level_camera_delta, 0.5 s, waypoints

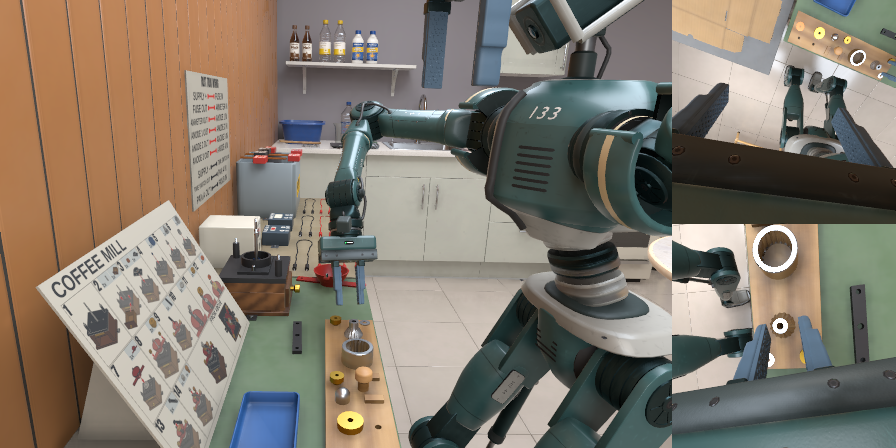R 38 375 821, 8 89 -45, -99 0 -17, 31. L 112 -25 451, 0 100 0, -16 0 99, 110. Base. Camera 1224, 1 26 96, 100 -3 0

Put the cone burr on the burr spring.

R510523493500497500500 L500500500
